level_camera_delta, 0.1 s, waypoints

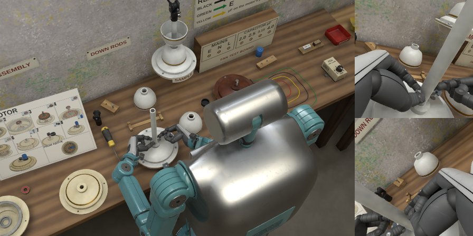R -55 1485 850, -97 22 -12, -7 24 97, 0, tips 21 44 80, 18 45 123, 6 44 75. L -94 1498 831, 75 49 45, 51 0 -86, 0, tips 15 -38 124, 16 -57 125, 7 -45 63. Base. Camera 2452, 1 84 53, 100 -1 0

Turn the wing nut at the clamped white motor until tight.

R497504507500500500500t500501501i499507502m500500500 L502500501499499501500t506470485i506529485m500500500 B500500500
